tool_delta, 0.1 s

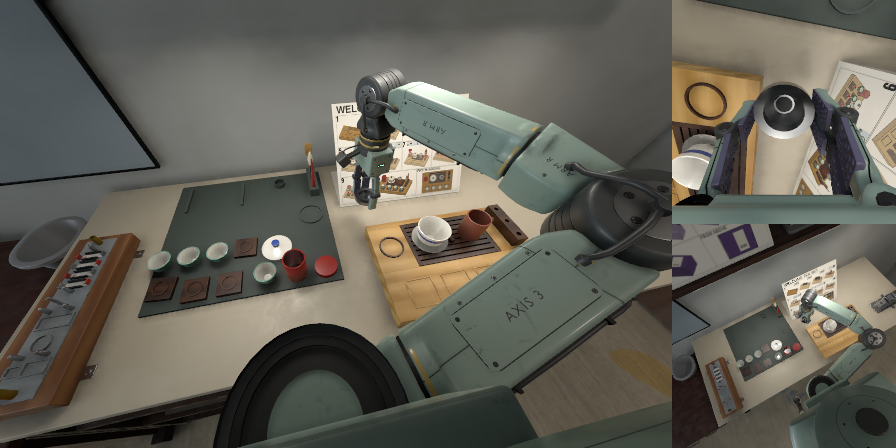R 81 405 439, 0 100 0, -35 0 94, 58. Base. Head -11 50. Camera 531, 0 77 64, 100 0 0

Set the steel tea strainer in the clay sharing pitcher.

R451470492500500504494 B500500500
